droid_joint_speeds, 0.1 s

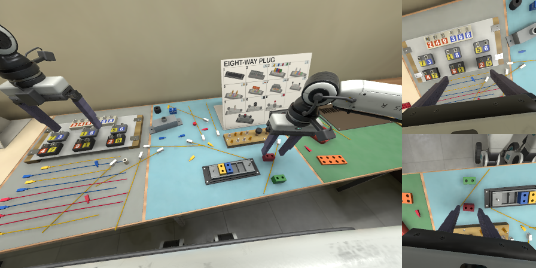R joints 96 67 -102 117 -91 83 -122, 393 -305 59, 0 0 -100, 14 99 0, 54. L joints 120 54 -124 82 108 -84 22, 510 390 147, 0 0 -100, 0 -100 0, 128. Torso joints 283. Base. Head -6 50. Camera 147 -8 486, 64 -6 -76, -10 -100 0

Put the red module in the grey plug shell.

[-0.07, 0.03, -0.03, 0.02, -0.13, -0.12, -0.21, 0.58, 0.01, 0.00, 0.00, 0.01, 0.00, 0.00, 0.01, 0.00, 0.000, 0.000, 0.000, 0.00, 0.00, 0.00]
